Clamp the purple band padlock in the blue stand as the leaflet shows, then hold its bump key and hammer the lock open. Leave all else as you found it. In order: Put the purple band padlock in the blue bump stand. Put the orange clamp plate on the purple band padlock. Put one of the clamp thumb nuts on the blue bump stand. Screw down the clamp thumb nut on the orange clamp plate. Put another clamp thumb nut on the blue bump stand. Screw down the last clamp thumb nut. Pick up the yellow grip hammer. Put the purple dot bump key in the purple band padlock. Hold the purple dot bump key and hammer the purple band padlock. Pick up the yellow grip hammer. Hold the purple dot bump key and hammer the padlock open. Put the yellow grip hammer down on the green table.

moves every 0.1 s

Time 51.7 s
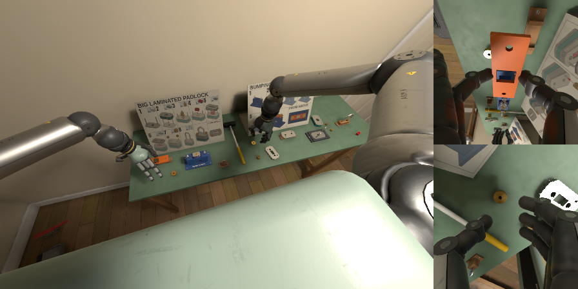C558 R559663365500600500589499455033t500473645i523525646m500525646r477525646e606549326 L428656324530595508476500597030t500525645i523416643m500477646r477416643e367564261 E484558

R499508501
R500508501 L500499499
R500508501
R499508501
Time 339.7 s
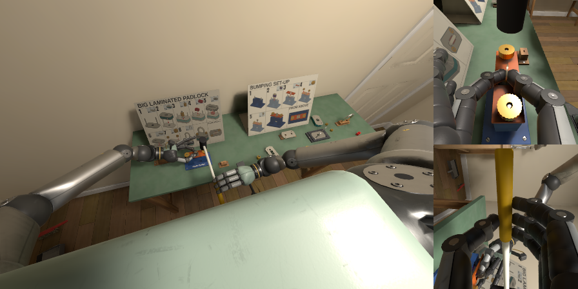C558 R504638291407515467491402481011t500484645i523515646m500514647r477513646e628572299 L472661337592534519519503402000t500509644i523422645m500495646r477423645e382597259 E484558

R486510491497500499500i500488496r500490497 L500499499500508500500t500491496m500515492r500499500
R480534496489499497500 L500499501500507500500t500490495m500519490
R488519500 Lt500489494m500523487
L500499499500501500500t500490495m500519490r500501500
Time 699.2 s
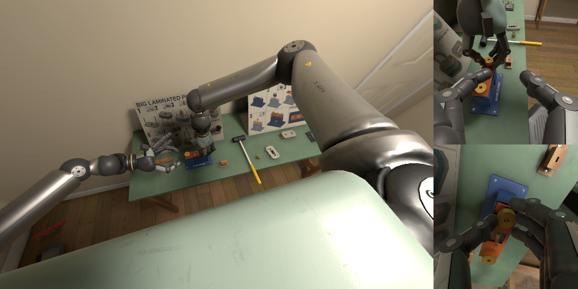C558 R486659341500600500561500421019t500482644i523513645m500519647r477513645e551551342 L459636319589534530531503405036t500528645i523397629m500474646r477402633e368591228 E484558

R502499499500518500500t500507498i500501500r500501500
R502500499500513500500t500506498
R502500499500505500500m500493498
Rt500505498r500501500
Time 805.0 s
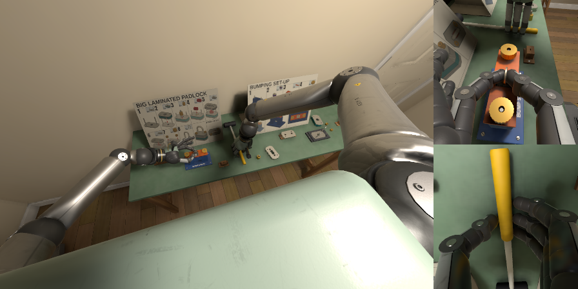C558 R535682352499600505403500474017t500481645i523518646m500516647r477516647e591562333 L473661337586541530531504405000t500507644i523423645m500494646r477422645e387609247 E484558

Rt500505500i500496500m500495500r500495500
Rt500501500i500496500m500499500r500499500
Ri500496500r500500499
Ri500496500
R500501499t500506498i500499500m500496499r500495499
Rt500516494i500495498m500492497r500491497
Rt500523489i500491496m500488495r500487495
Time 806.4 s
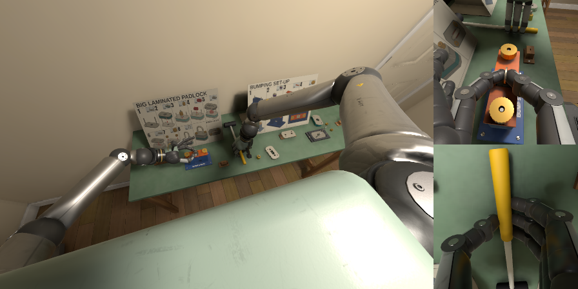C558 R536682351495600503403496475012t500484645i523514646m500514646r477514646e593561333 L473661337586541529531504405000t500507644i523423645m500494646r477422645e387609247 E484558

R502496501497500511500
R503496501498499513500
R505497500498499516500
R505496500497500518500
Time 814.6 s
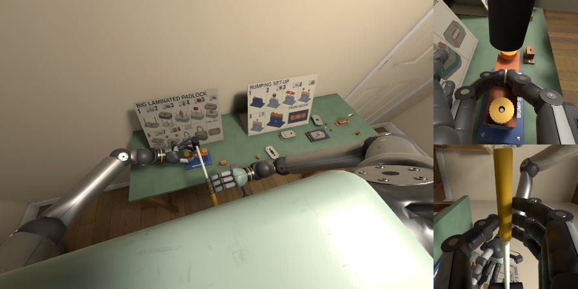C558 R496644291406497467506401490012t500484645i523515646m500514646r477512646e620587300 L473661338586541530531504405000t500507644i523423645m500494646r477422645e386609248 E484558

hold
R500499499 L499499499
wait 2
Lt500490495m500517491
Lt500501500m500501500
Lm500499500
hold
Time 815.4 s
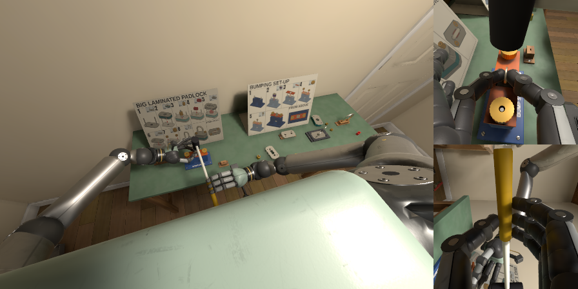C558 R496644291406497467506401490012t500484645i523515646m500514646r477512646e620587300 L473661337586541529531504405000t500510644i523423645m500492647r477422645e386609248 E484558

Lt500500499m500500499
Lt500501500i500498499m500499500r500498499
Lt500505500i500495498m500495500r500496498
Lt500507500i500486493m500493499r500486492
Li500483491m500495500r500483490
Lt500505500i500484490r500484490
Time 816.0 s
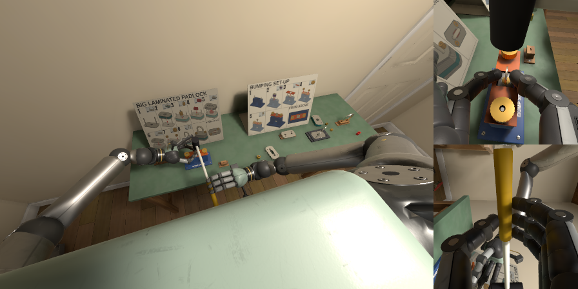C558 R496644291406497467506401490012t500484645i523515646m500514646r477512646e620587300 L473661337586541530531504405010t500515644i523410639m500487646r477410638e386609248 E484558

L500499498500499500500t500504501i500489492r500489492
L500499498500498500500r500493495
L499500498501498496500i500496496r500496496
L498502498503499490500t500499500
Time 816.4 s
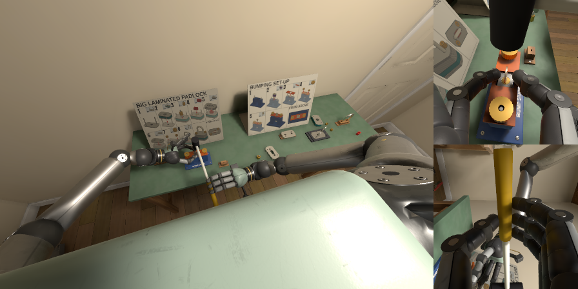C558 R496644291406497467506401490012t500484645i523515646m500514646r477512646e620587300 L473661337586539531533504406014t500518645i523400631m500486647r477399630e386609246 E484558

L497503497503500489500t500498500i500497497r500499499
Li500498498
Lt500498500
hold
hold
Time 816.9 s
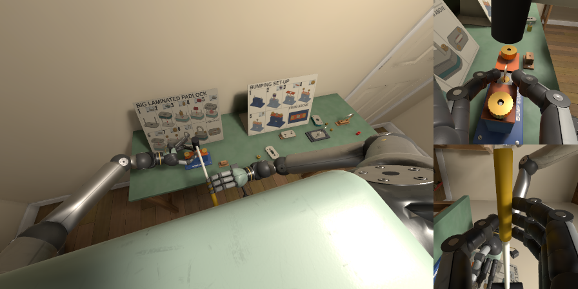C558 R496644291406497467506401490012t500484645i523515646m500514646r477512646e620587300 L472661337590530532533503406013t500516645i523402633m500486647r477398629e387611245 E484558

L500499500i500497498
hold
L500500500i500496496
Lt500498500
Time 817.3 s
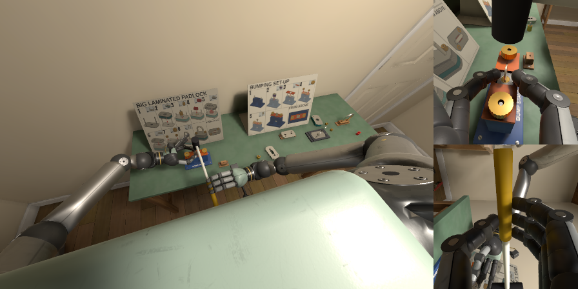C558 R496644291406497467506401490012t500484645i523515646m500514646r477512646e620587300 L472661337590530532533503406013t500517645i523399631m500486647r477398629e388611245 E484558

hold
Lt500498499
Lt500498499m500502500
Lm500505500
Lt500499500m500505500
Lm500505500
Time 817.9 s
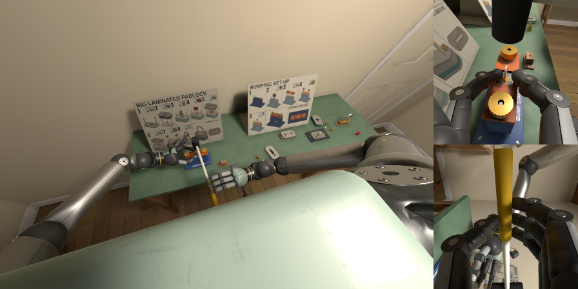C558 R496644291406497467506401490012t500484645i523515646m500514646r477512646e620587300 L472661337590530532533503406009t500517645i523398629m500489647r477398629e388611245 E484558

Lm500505500
Lm500505500
Lt500493497i500501501m500508496r500501501
Lt500485494i500504504m500518490r500505504
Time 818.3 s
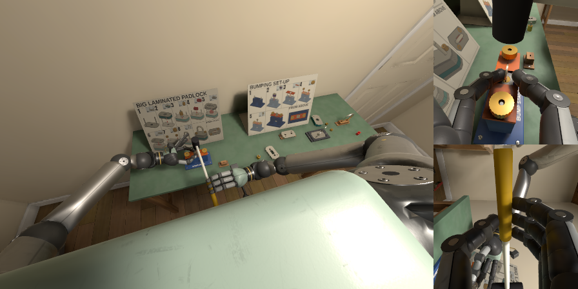C558 R496644291406497467506401490012t500484645i523515646m500514646r477512646e620587300 L472661337590530532533503406006t500517646i523398629m500493647r477398629e388611245 E484558

Lt500477489i500506505m500528481r500506505
Lt500476488i500506505m500530480r500506505
Lt500475488i500506505m500531480r500506505
Li500506505r500507505
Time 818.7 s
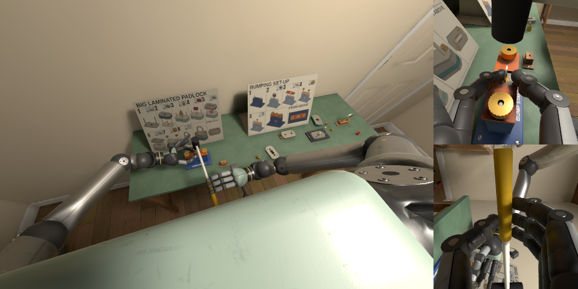C558 R496644291406497467506401490012t500484645i523515646m500514646r477512646e620587300 L472661337590530532533502405004t500516645i523404635m500494646r477405635e388611245 E484558

Li500507505r500507505
Lr500507504
Lr500507504
Rt500521491i500486494 Li500504502r500507504
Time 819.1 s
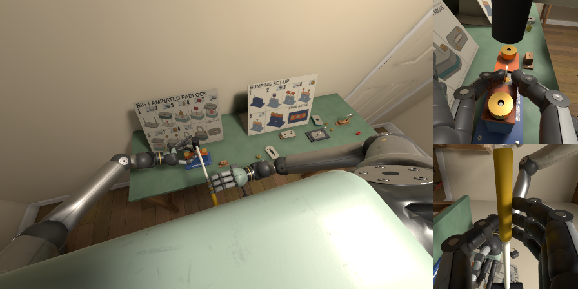C558 R496644291406497467506401490012t500484645i523515646m500514646r477512646e620587300 L472661337590530532532502405004t500516645i523411640m500494646r477413641e388611246 E484558

L500499500501498500500i500504503r500507504
L500499500501499500500i500505503
L500500501501507500500i500503502
L500500503501514500500i500499499r500502501
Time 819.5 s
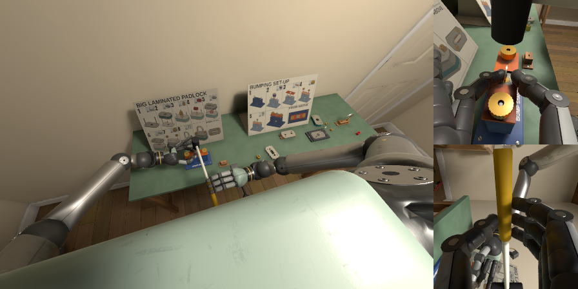C558 R496644291406497467506401490012t500483645i523514646m500513646r477512646e620587301 L472661338591530528529503404004t500516645i523416643m500494646r477420644e388610249 E484558

L499499503501511500500t500476488i500499499
Lm500529481r500501500
Li500502501
Li500503502r500501500
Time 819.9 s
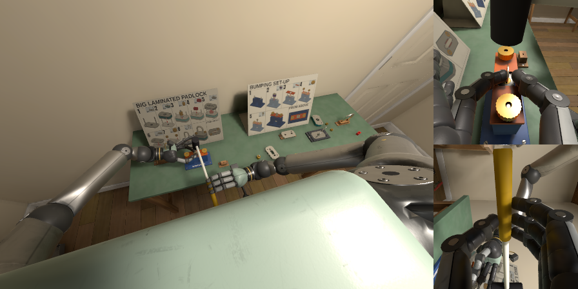C558 R496644291406497467506401490012t500483645i523514646m500513646r477512646e620587300 L472661338594529519519503402002t500517646i523415642m500496645r477421645e389607256 E484558

L499499499500501500500i500503502r500501500
L499500500500505500500i500502501
L499499500501508500500i500500499
L498499500501506501500i500499499
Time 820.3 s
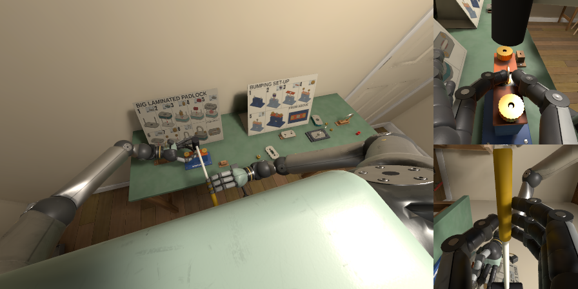C558 R496644291406497467506401490012t500483645i523514646m500513646r477512646e620587300 L472661338595529512512502401002t500517646i523418644m500497644r477422645e390605261 E484558

Li500501500
Li500504502m500526483
L498499498501500500500
Li500503501
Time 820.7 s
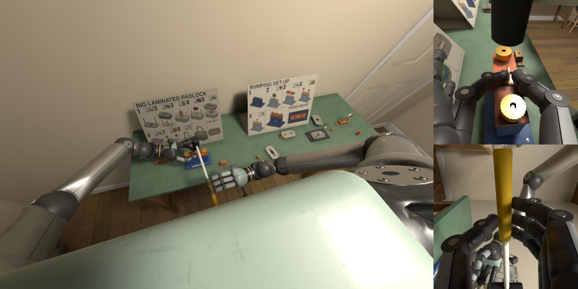C558 R496644291406497467506401490012t500483645i523514646m500513646r477512646e620587300 L472661338595529510510502401002t500517646i523421645m500497644r477422645e391604263 E484558

hold
L498499499501501500500i500501500
L498500499501507500500
L498499501501513501500
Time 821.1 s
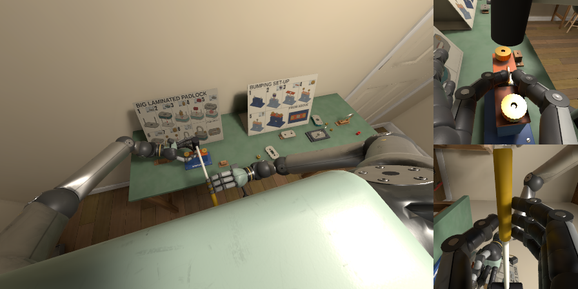C558 R496644291406497467506401490012t500483645i523514646m500513646r477512646e620587300 L472661338596529506506503400001t500516646i523423645m500497644r477422645e392603267 E484558

L498499501500510501500t500475487
Lm500526484
Rt500522490m500490497 Lm500526483
hold
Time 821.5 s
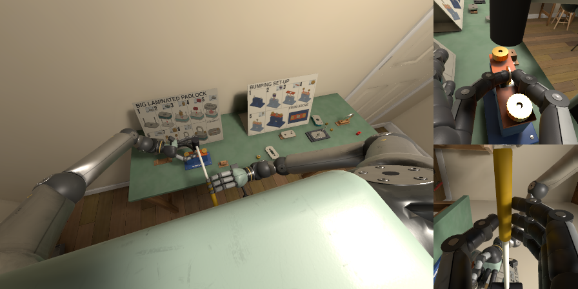C558 R496644290406497467506401490012t500483645i523514646m500513646r477512646e619587300 L472661338596529497497502400001t500517646i523423645m500498643r477422645e396599274 E484558

R499495498502500500500 L497499498501501500500
R501475495509500503500 L499500499501508500500
R502450492518500506500 L499500500501513500500
R498426496525500508500 L498499501501510501500
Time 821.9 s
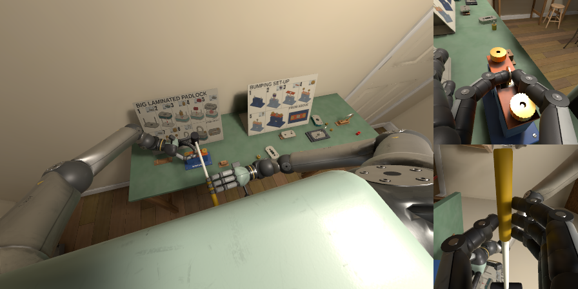C558 R497633289406498467510403477012t500483645i523515646m500513647r477512646e624581299 L473661338595528488487502401001t500516646i523423645m500498643r477422645e403594284 E484558

R493421500526500509500 Lm500526484
R493478497508500503500 Lm500525484
R497549496485500495500e485525508
R502589502471500491500i500488495r500487495e474544510 L496499499
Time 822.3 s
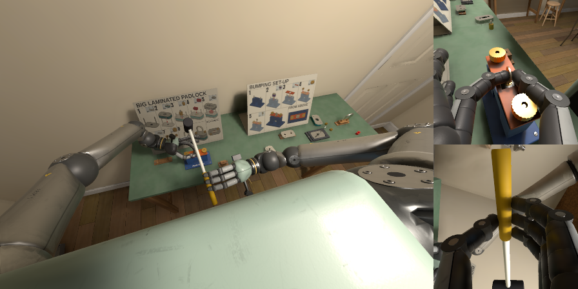C558 R495625289406498467513406468012t500483645i523514645m500513647r477512646e625577300 L473661340595529487485502401001t500517646i523423645m500498643r477422645e405593287 E484558

R503600508467500489500e467552506
R504594508469500489500e466551500 L496499499m500525484
R513523503493500497500
R525440498520500506500i500492497r500481492
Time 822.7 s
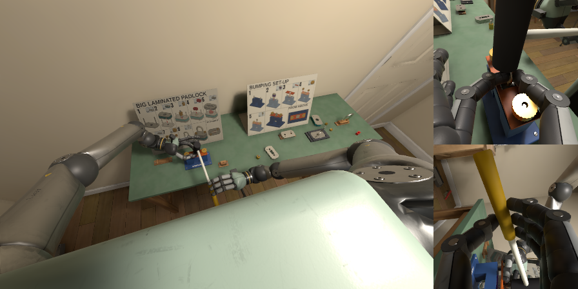C558 R498655292406496467504400501012t500483645i523511644m500513647r477515647e616592300 L472662339595529487485502401001t500517646i523423645m500498643r477422645e404593286 E484558

R519425494524500506500
R492476492507500501500i500487495r500489495
R474521493493500498500
R479521497
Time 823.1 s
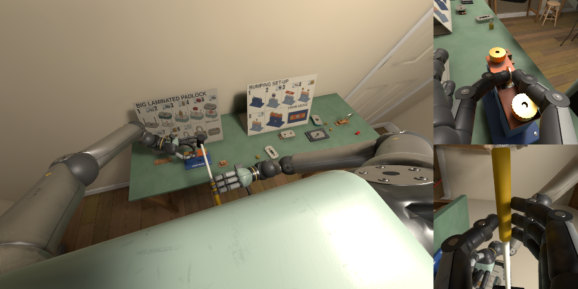C558 R498642289406498467507401487012t500483645i523514646m500513647r477512646e621585300 L472662340595529487485502401001t500517646i523423645m500498643r477422645e404592287 E484558

hold
R500499499500500500500 Lm500525484
R500499499
hold
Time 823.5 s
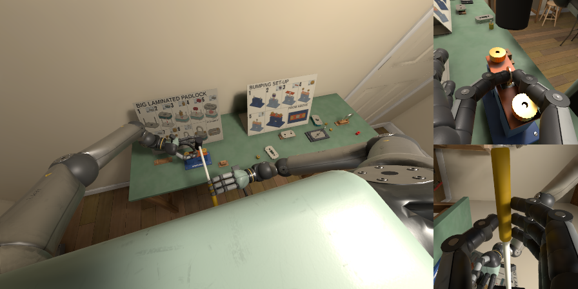C558 R497644289406497467507401489012t500483645i523514646m500513647r477512646e620587300 L472662340595529487486502401001t500517646i523423645m500498643r477422645e404593287 E484558

hold
hold
R498499500
R498500500
R498500500
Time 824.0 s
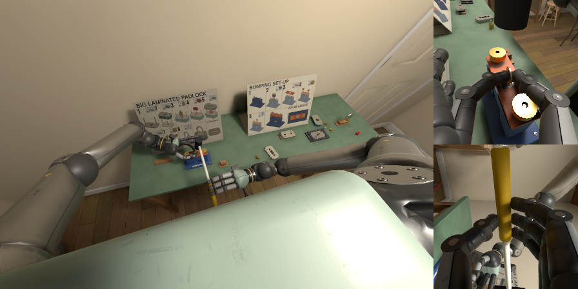C558 R497644289406497467507401489012t500483645i523514646m500513647r477512646e620587300 L472662339595529487485502401001t500517646i523423645m500498643r477422645e404593287 E484558

hold
hold
R498474497509498496500
R497444496519497494500
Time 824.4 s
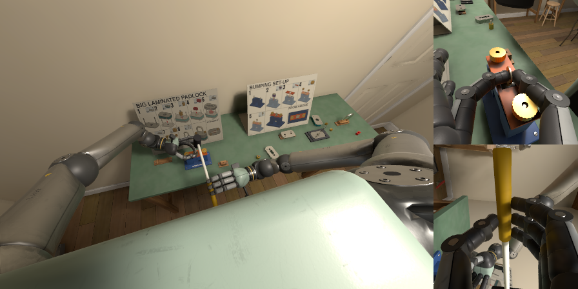C558 R496636289406504466503402481012t500483645i523514646m500513647r477512646e622583300 L472662339595529487485502401001t500517646i523423645m500498643r477422645e404593287 E484558

R489418499527498500500
R483414500529499507500e516463497
R488472497510499503500e501491504
R498546495485500495500e487522509
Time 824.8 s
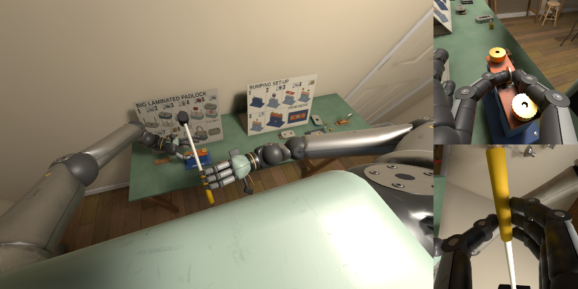C558 R492617289407510466505409459012t500483645i523513645m500513647r477513646e628570300 L473662340595529487486502401001t500517646i523423645m500498643r477422645e405593287 E484558

R505589501471500491500i500490496r500486494
R508602507467500489500
R510594509470500490500
R520526505492500497500
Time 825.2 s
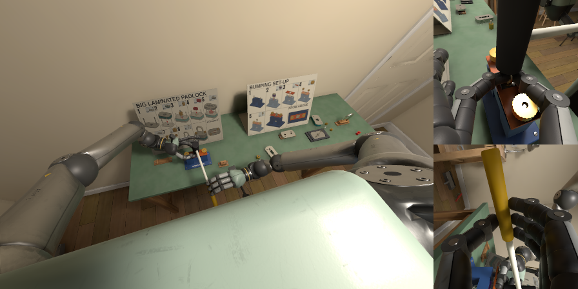C558 R497655291408506462493400501012t500483645i523510645m500513647r477516647e616589303 L472661339595529487485502401001t500517646i523423645m500499643r477422645e404593286 E484558

R531444501518501505500
R526424497524501507500
R493478492508500502500i500487495r500490496e504489501
R467527492492499497500
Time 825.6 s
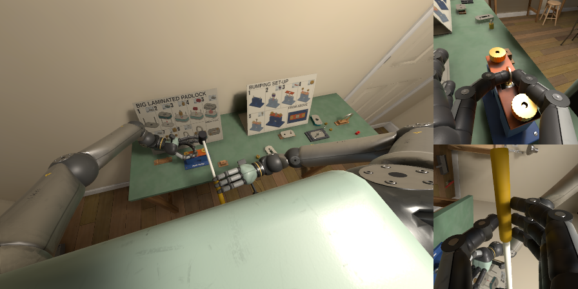C558 R500638290407509464498402482012t500483645i523514646m500513647r477512646e626575299 L472661340595529487486502401001t500517646i523423645m500498643r477422645e404592287 E484558

R472527496491499497500
R489509498
hold
hold
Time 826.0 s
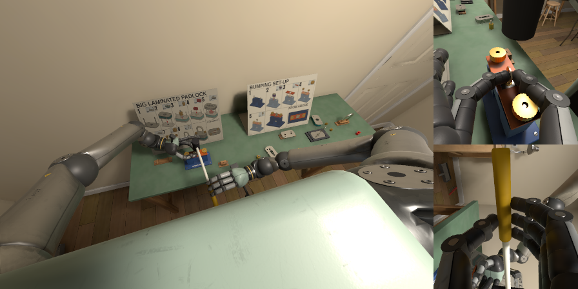C558 R497643288408508463496401488012t500483645i523514646m500513647r477512646e621582302 L472661340595529487485502401001t500517646i523423645m500499643r477422645e404593287 E484558

hold
R502476500509500502500
R503449499518500505500
R495422501526500509500
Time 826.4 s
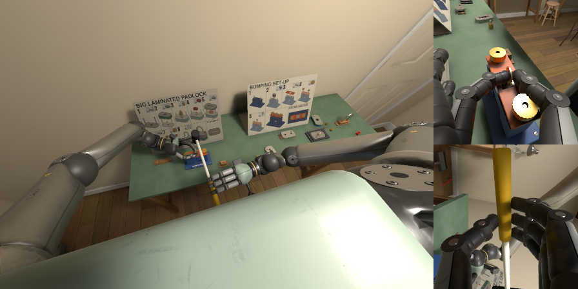C558 R498628289407510465501404471012t500483645i523514646m500513647r477512646e626575300 L472661339595529486485502401001t500517646i523423645m500499643r477422645e404592287 E484558

R487416502528499510500
R490474498509499503500
R498547495485500495500e486523511
R504589501471500491500t500523489i500490496m500490496r500487495
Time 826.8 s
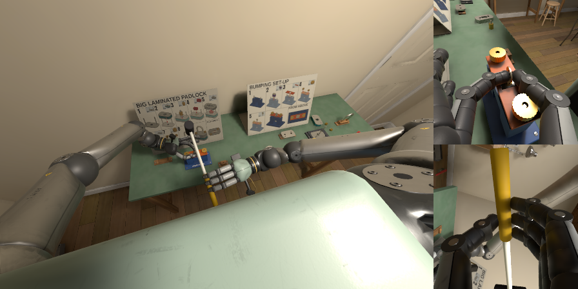C558 R495627289407510464502405469012t500483645i523513646m500513647r477512646e627572300 L473661340595529487485502401001t500517646i523423645m500499643r477422645e405592287 E484558

R506600507468500490500
R508596508469500489500
R521527505491500496500
R536451501516501504500i500492497r500485494
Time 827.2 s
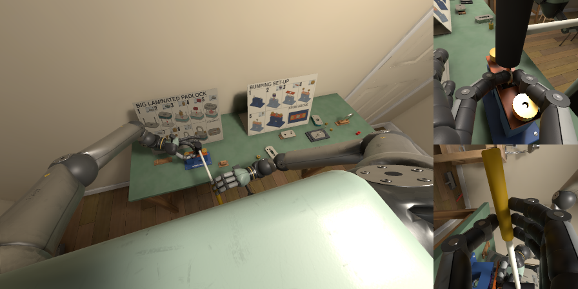C558 R503650291408508462494400495012t500483645i523513645m500513647r477513646e619587302 L473661339595529486485502401001t500517646i523423645m500499643r477422645e404593286 E484558

R519443495518501504500
R480486490505500501500i500487495r500490496e496500506
R466511492497499499500
R479508497
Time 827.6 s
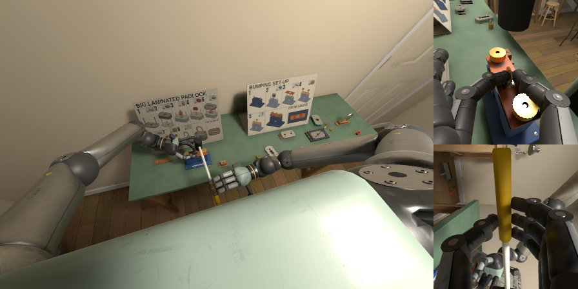C558 R498643289408509462496401487012t500483645i523514646m500513647r477512646e622580301 L473662339595529486485502401001t500517646i523423645m500499643r477422645e405592287 E484558

R496501499
hold
hold
hold
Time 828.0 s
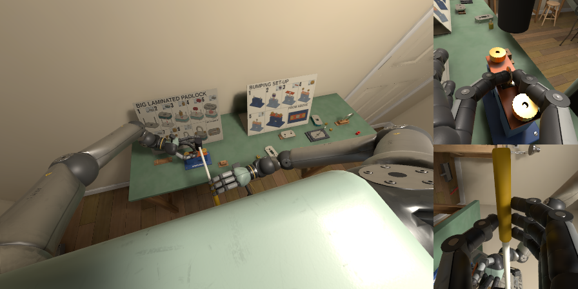C558 R498643289408509463495401487012t500483645i523514646m500513647r477512646e622581302 L472662339595529486485502401001t500517646i523423645m500499643r477422645e404592287 E484558

R493476503509499502500
R489448506518498504500
R484418507527499508500
R482412503529500510500
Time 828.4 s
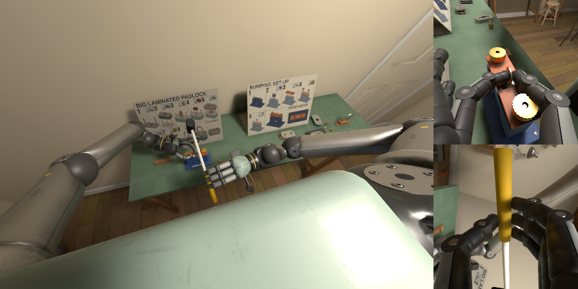C558 R493617292407512465504409459012t500483645i523514646m500513647r477512646e626572301 L472662339595529486485502401001t500517646i523423645m500499643r477422645e404592287 E484558

R489471497510500503500
R498546495486500495500e486522510
R504588501471500491500i500490496r500487494e475540515
R507600507467500489500e469548513
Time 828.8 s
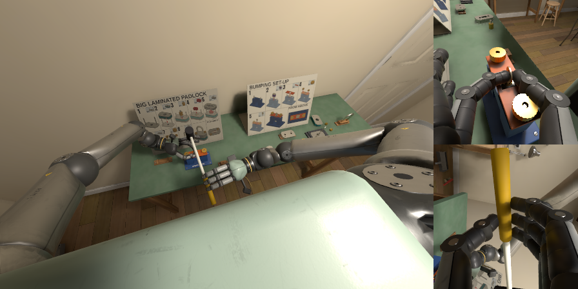C558 R494637292408511462497402480012t500483645i523514646m500513647r477512646e622577303 L472662339595529486485502401001t500517646i523423645m500499643r477422645e404592287 E484558

R510596508469500489500e467548509
R521539504488500495500r500489496
R532475502509500502500i500491497r500485495
R525443498518500505500i500494497m500489495r500483493
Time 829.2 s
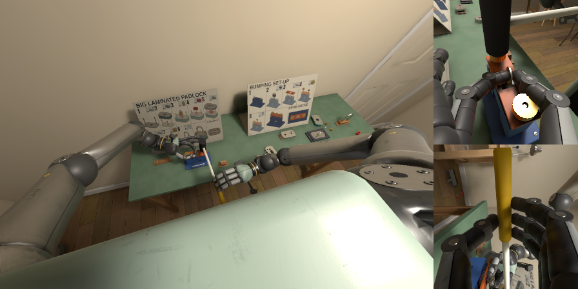C558 R504645294409510460493401489012t500483645i523515646m500513647r477511646e621582303 L473661339595529486485502401001t500517646i523423645m500499643r477422645e404593286 E484558

R507441496519501506500i500488495r500489495
R484478494507500502500
R468521493493500498500
R473527495491500497500
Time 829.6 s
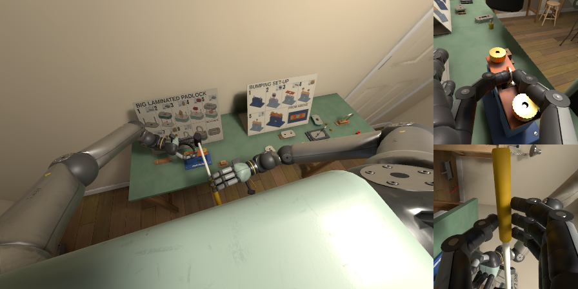C558 R497641291408511461495401486012t500483645i523514645m500513646r477512646e623578302 L472661339595529486485502401001t500517646i523423645m500499643r477422645e404592287 E484558

R489511498
hold
hold
hold
